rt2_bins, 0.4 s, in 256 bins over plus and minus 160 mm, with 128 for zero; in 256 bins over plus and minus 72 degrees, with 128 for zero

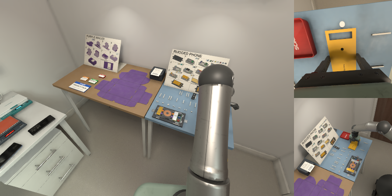R 550 -239 15, 0 0 -100, -94 34 0, 81. Base. Camera 14 156 691, 71 5 -70, 7 -100 0

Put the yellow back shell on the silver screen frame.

0 128 128 132 128 128 128 89 128 128 128
